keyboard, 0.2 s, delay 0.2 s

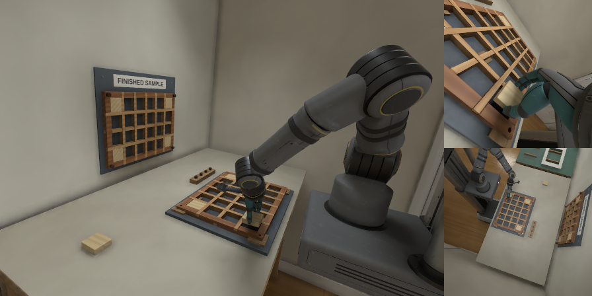R 132 375 598, 7 100 2, 45 -5 89, 44, tips 13 11 104, 20 67 105, 6 67 105. Base. Camera 1236, 2 27 96, 100 -9 0

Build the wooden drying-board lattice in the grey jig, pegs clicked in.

> a1 f6 s1 l1 x15 thumb -1 0 1 middle -1 0 1
